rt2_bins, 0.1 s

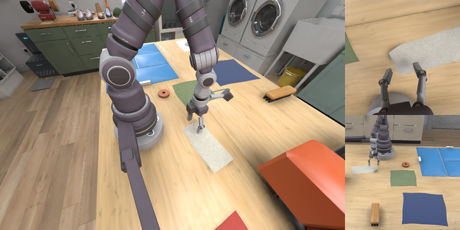R 187 -66 41, 0 -1 -100, 11 -99 1, 52. Camera 27 -268 382, 22 60 -77, 94 -35 0

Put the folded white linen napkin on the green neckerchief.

0 128 128 123 128 128 128 110
